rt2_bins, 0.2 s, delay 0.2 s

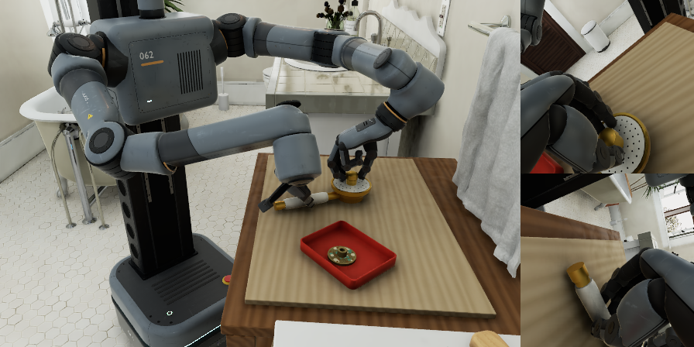R 553 52 33, 5 54 -84, -96 27 12, 15, tips 16 26 123, 25 59 125, 6 55 124, -14 43 56. L 595 154 71, 0 0 -100, 71 70 0, 24, tips 17 -26 124, 25 -66 124, 6 -67 125, -13 -42 57. Camera 1071 -497 490, -68 56 -47, 64 77 -1

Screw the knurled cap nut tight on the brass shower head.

0 128 128 128 128 128 128 254 128 128 128 128 128 128 128 128 128 128 128 128 128 128 128 128 128 209 167 128 127 128 128 128 128 128 128 128 128 128 130
